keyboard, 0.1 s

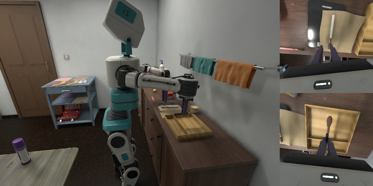R 312 475 854, 0 100 0, 13 0 -99, 11. L 220 501 1137, 0 100 -1, 34 -1 -94, 30. Base. Camera 588, -1 35 94, 100 2 0

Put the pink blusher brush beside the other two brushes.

R> x11 L> a4 r3 w10 q4
